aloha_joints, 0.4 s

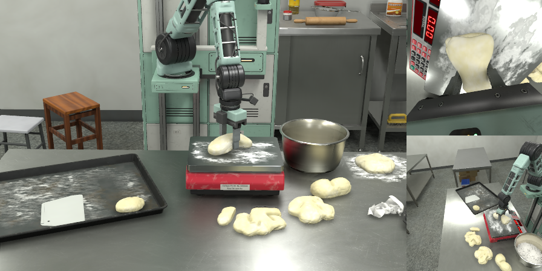R joints -35 35 -8 122 12 24 68, 588 77 936, 0 0 -100, 78 63 0, 52. Torso joints 741. Camera 2272 35 1661, -92 -2 -38, -3 100 0
[-0.614, 0.603, -0.148, 2.131, 0.208, 0.424, 1.190, 0.47, 0.741]

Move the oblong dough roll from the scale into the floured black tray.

[-0.645, 0.500, -0.187, 2.122, 0.178, 0.535, 1.215, 0.45, 0.741]
